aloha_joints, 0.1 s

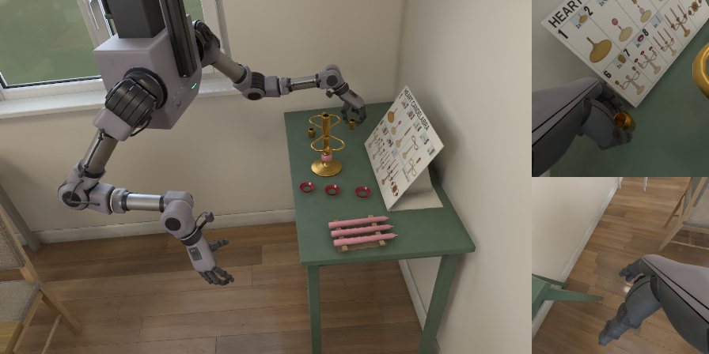R joints -46 12 132 0 -60 100, 241 -297 70, 36 55 -75, 26 -84 -48, 96, tips 15 -12 123, 26 105 124, 5 106 125, -16 106 122, -40 102 103. L joints 20 32 74 41 -64 -16, 556 493 95, -5 -3 -100, -99 11 5, 29, tips 15 -23 124, 22 -68 125, 5 -67 125, -11 -40 59, -27 -38 54. Torso joints 520. Base. Camera 647 -1039 1033, -25 74 -62, 97 24 -10
[0.347, 0.559, 1.296, 0.720, -1.115, -0.279, 0.31, 0.015, -0.023, 0.124, 0.022, -0.068, 0.125, 0.005, -0.067, 0.125, -0.011, -0.040, 0.059, -0.027, -0.038, 0.054, -0.802, 0.206, 2.304, -0.001, -1.049, 1.745, 1.00, 0.015, -0.012, 0.123, 0.026, 0.105, 0.124, 0.005, 0.106, 0.125, -0.016, 0.106, 0.122, -0.040, 0.102, 0.103, 0.520, 0.000, 0.000, 0.000]

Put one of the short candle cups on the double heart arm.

[0.422, 0.517, 1.300, 0.593, -1.214, -0.085, 0.15, 0.016, -0.035, 0.121, 0.021, -0.061, 0.123, 0.005, -0.061, 0.123, -0.011, -0.041, 0.057, -0.027, -0.039, 0.052, -0.801, 0.204, 2.303, -0.001, -1.049, 1.744, 1.00, 0.015, -0.012, 0.123, 0.026, 0.105, 0.124, 0.005, 0.106, 0.125, -0.016, 0.106, 0.122, -0.040, 0.102, 0.103, 0.520, 0.000, 0.000, 0.000]
